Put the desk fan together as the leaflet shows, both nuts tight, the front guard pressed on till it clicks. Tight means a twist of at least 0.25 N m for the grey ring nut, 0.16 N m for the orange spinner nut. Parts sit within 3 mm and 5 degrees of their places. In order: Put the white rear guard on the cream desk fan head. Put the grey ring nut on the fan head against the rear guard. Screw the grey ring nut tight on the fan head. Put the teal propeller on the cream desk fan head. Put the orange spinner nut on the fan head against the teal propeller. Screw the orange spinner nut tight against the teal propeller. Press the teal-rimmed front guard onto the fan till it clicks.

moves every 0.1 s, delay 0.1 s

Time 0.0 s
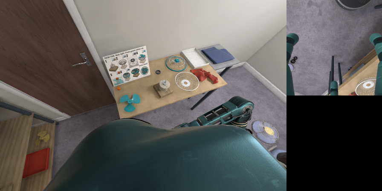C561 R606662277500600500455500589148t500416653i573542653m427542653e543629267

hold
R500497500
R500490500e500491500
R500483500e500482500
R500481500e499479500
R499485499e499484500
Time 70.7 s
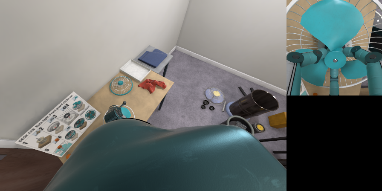C561 R449692304499600500536500407037t500476652i524514651m476514651e495651237

R501506500
R501506500
R501504500
hold
hold
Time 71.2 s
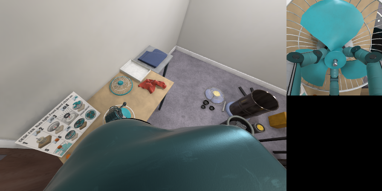C561 R449695304499600500536500407037t500476652i524514651m476514651e496651236

Rt500523489i471484483m529484484
Rt500511496i485492494m515492494
Rt500499500i500500501m501500500
R501499500i501500500m499500500
R500497500t500499500i501501500m499501500
R500487500t500499499i501501499m499501499
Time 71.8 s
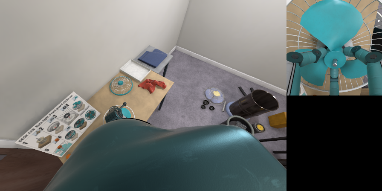C561 R449695304500600500536500407041t500473652i526515652m474515652e496651236

R500477500t500497499i503501499m498501499
R496475498t500490500i507504500m493504500
R491479494m494504501
R481485486i504502501
R471490479
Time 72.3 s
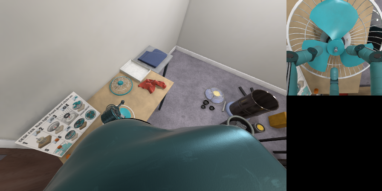C561 R446684302499600500536501407056t500464652i532518652m468518652e494651239

R462493473501500500500
R456496470
R453499468
R452501468500500501500
R451503467
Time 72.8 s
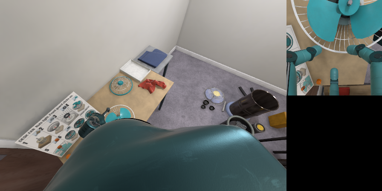C561 R425682286499600502536502407058t500463652i532519652m467519652e488651244

R452504467500500502500
R452503468
R453504468
R452504468500500501500
R452504468500500502500
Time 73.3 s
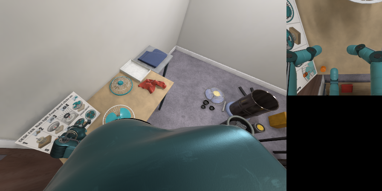C561 R401684270498600503536503407058t500463652i532519652m467519652e471649245

R452504468
R453505468
R453504468500500502500
R453504469
R456504471
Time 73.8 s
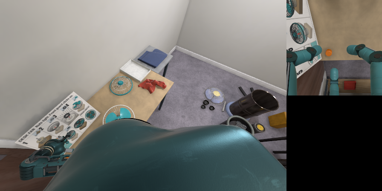C561 R376686252496600503536504407058t500463652i532519652m467519652e449640239

R461504474501500501500
R470503479
R479502485500500501500
R489501493
hold
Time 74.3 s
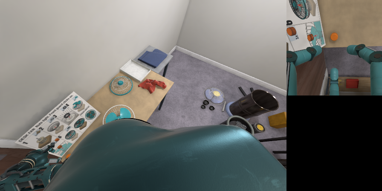C561 R357688239495600504536506407058t500463652i532519652m467519652e431626232

hold
hold
hold
hold
R500502500
R500507500e501508500
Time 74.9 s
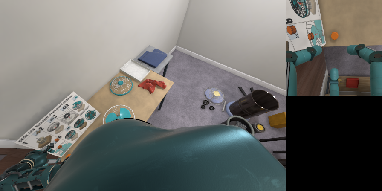C561 R356688239495600504536506407058t500463652i532519652m467519652e430625232

R500513500e501516500
R501520500e501522500
R500526500e500522500
R500529500e500522500
R499526500e500521500
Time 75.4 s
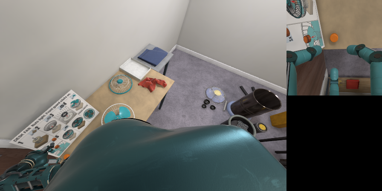C561 R356689239495600504536506407058t500463652i532519652m467519652e430625232

R499521500e500522500
R500520500e501523500
R501522500e501523500
R501523500e501522500
R500521500e500522500
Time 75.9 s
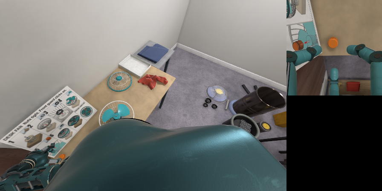C561 R356690239495600504536506407058t500463652i532519652m467519652e430626232

R500518500e501523500
R500513500e501521500
R500506500
hold
hold
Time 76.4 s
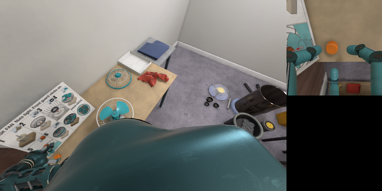C561 R356688239495600504536506407058t500463652i532519652m467519652e431625232

hold
hold
R500509502t500504500i496498500m504498500
R499516503500500501500
R498519503t500504500i496498500m504498500
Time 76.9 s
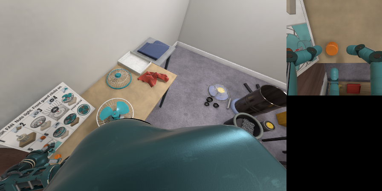C561 R356690239495600504536506407057t500463652i532518652m468519652e430625232

R496519503t500504500i496498500m504498500
R496517503t500504500i496498500m504498500
R497514502t500504500i496498500m504498500
R499508501t500504500i496498500m504498500
Rt500504500i496498500m504498500
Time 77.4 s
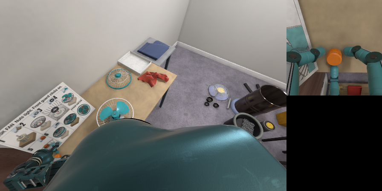C561 R355699241494600504536506407042t500471652i525515652m474515652e426620232

Rt500504500i496498500m504498500
R500500500t500504500i496498500m504498500
Rt500504500i496498500m504498500
Rt500504500i496498500m504498500
Rt500504500i496498500m504498500
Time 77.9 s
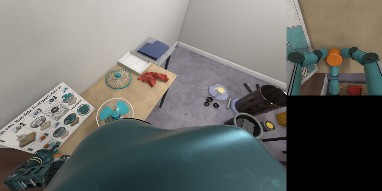C561 R354700241494600504536506407030t500477652i520512652m479512653e425619232

Rt500501500i497498499m503498499
Rt500506497i491495495m509495495
Rt500511495i485491492m515491492
Rt500512494i484491491m516491491
R500496500i485491492e500496500
R500489500m515491492e500490500
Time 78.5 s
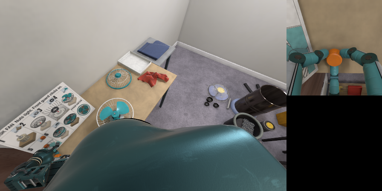C561 R354700241494600504536506407026t500478652i518511652m481511652e425619232

R500482500e500483500
R501477500e502482500
R501473500e504483501
R501474500e503482501
R500478500e500478500
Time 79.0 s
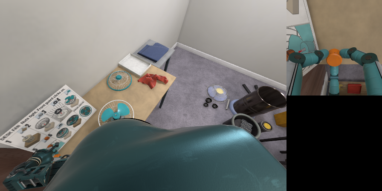C561 R354698241494600504536506407026t500479651i518511652m481511652e426620232

R500479500e499478500
R500479500e499478500
R500478500e500478500
R500478501e500478500
R500478501e500478500
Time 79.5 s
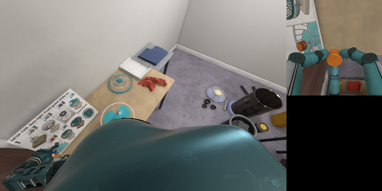C561 R355698241494600504536506407026t500479651i518511652m481511652e426621232

R500482500e498476500
R500488500e495476499
hold
hold
hold
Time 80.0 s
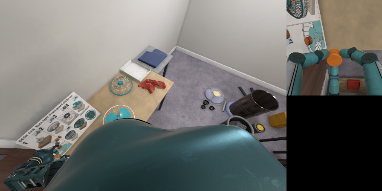C561 R354700241494600504536506407026t500479651i518511652m481511652e425619232

R500499500
hold
R502499502
R507497513
R514494526
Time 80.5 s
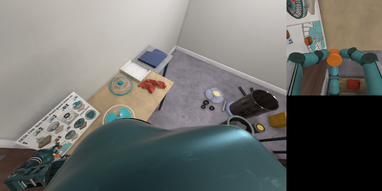C561 R355699241494600504536506407026t500479651i518511652m481511652e426620232

R521491538
R526489547
R528488551500499499500
R528487552
R528487552500499500500
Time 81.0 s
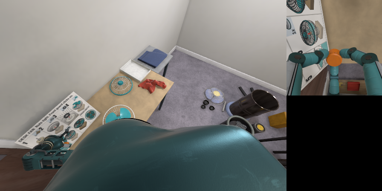C561 R364695259494600504536506407026t500479651i518511652m481511652e441635243

R528488552500499500500
R528488552
R528488552500499499500
R529488552
R528488551
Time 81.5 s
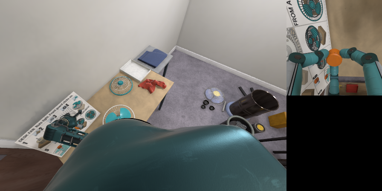C561 R380688290494600503538505408026t500479651i518511652m481511652e453641254

R526489548
R523490543500499500500
R518491534
R513493524
R506497512
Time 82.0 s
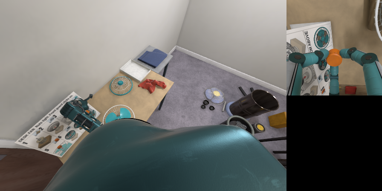C561 R393682314495600502539504408026t500479651i518511652m481511652e458642263

R502499503501500499500
R500500499
hold
hold
hold
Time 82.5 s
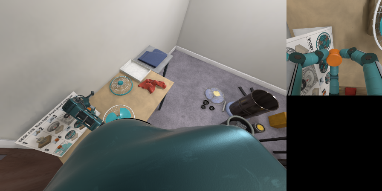C561 R395682317495600503539505408026t500479651i518511652m481511652e458641264

B496500497
B485500491
B471500482
B458501474
R504496495 B448502467
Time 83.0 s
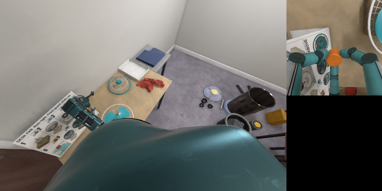C561 R395682316496600503539504408026t500479651i518511652m481511652e460641260

B441502464
B440502464
B442502465
B448502468
B457501475
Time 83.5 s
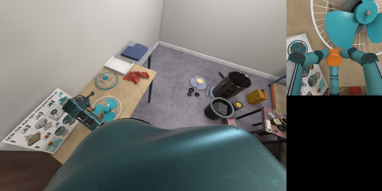C561 R395681318495600503539505408026t500479651i518511652m481511652e457641265

B470501483
R498501502 B484500491
hold
R497503504499500500500
hold
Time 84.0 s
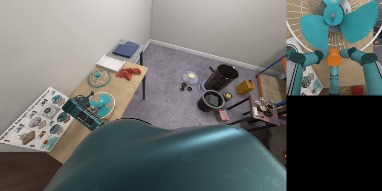C561 R394681318495600504539505408026t500479651i518511652m481511652e457642265

hold
hold
hold
hold
hold
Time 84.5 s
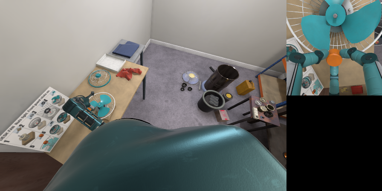C561 R395682317495600503539505408026t500479651i518511652m481511652e458641265

R500501503
R507498510
R516494519500499500500
R522492527i485490492m514491493
R523494530499499499500
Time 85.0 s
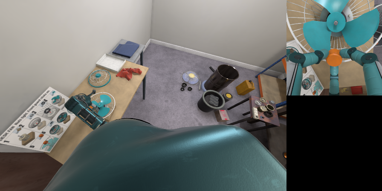C561 R398681321495600503540504408026t500479651i518511652m481511652e460641266

R520499527499498499500
R514505520
R507512510
R503515503
R501511500
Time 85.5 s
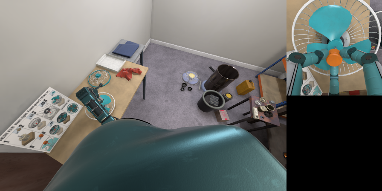C561 R407681333496600501542503409026t500479651i518511652m481511652e462641271

hold
hold
hold
R500500499501500500500
R501501498502500500500
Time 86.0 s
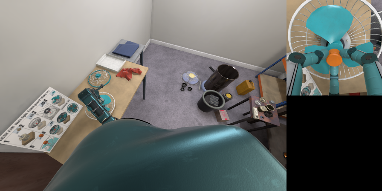C561 R407685333496600502542503409026t500479651i518511652m481511652e462641271

R501502498502500500500
R500504499
R500505500i485490492
R500506500i485490492
R500506500i485490492
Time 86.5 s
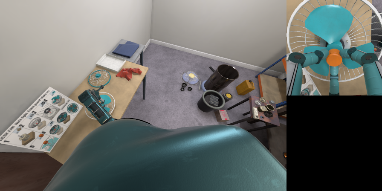C561 R407686333496600504542505409026t500479651i518511652m481511652e463642269

R500506500i485490492
R501506500i485490492
Ri485490492
Ri486490492
Ri486490492
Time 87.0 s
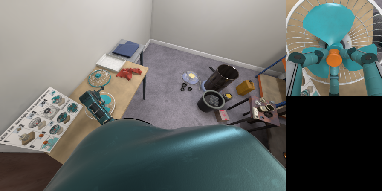C561 R407689333496600504542505409026t500478651i518510652m481511652e464642269

Ri486490492
R501500500499514499500i486490492m514491493
R500500500496536497500i486490492m514491493
R499500500495551497500i486490492m514491493
R500500500498555498500i486490492m514491493
R500500500500556499500i486490492m514491493
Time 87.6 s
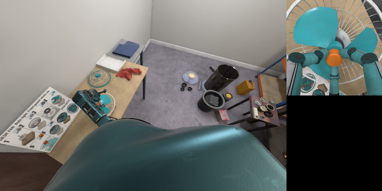C561 R407689333499600500499500400026t500479651i518510652m481511652e457638272

R500500500500556499500i486490492m514491493
R500500500500555499500i486490492m514491493
R500500501500555499500i486490492m514491493
R501499501499541499500i486490492m514491493
R501499501499519499500i486490492m514491493
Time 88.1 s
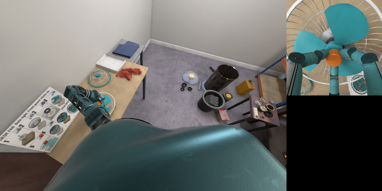C561 R407689333500600500414501450026t500479651i518511652m481511652e442623282

Ri485490492m514491493
Ri485490492m514491493
Rt500510496i486490492m514491493
R501499500500500501500t500505498i493495496m507496497
Rt500499500i499500500m501500500
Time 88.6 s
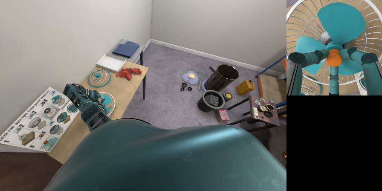C561 R407689333501600500406501465026t500479651i518511652m481511652e440619285

Ri501500500m499500500
Rt500499500
R500493500
R500484500
R500484500
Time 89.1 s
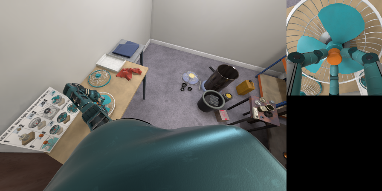C561 R407686333501600500406501465030t500477651i520512652m479512652e440620285

R500492500
R500498500t500499500i501501500m499500500
Rt500498500i502501500
Rt500498501m498501500
hold
R500500500500495500500t500501501i498499501m502499501
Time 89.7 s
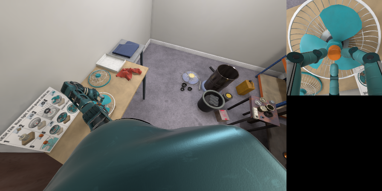C561 R407683333501600500406501465032t500475652i521512652m479512652e441620284

R500500500500478500500t500504500i497498500m503498500
R500501500500461500500t500505500i496498500
R501501500500453500500t500502500i497498499m503499499
R501500499500452501500t500505498i492495497m508495497
R501500499500452501500t500501499i498499499m502499499
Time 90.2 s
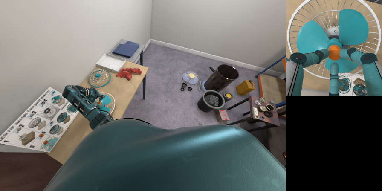C561 R407683333501600500440500420025t500479652i518510652m482511652e446629279

R501500500501452500500t500506498i494496497m506496497
R500500500501453500500t500499502i503502502m498501502
R500500500500453500500t500501500i498499500m502499500
R501500500500452500500t500504498i494496497m506496497
R501501501500456501500t500498500i502501501m498501501
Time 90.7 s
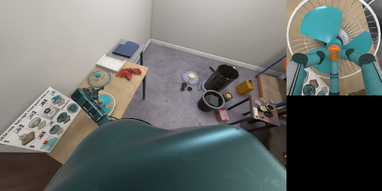C561 R407683333501600500525500403017t500482652i514508651m486508651e457638272

R501506501500474501500
R501510500500497500500t500496502
R500508499500526500500
R500507499499549500500i504502502m497502502
R500507499499559499500i505503502m496502502
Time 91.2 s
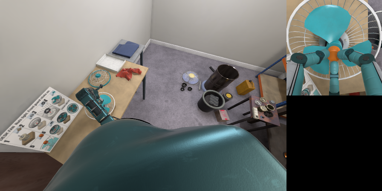C561 R406684333500600501540501408018t500480652i514508651m486508651e460640272

R499507500499561499500i506503503m495503503
R499507500500562499500i506504503
R499506500500562499500i507504504m494504504
R499506500500562498500m493504504
R500505501500556498500i507504504m492504504
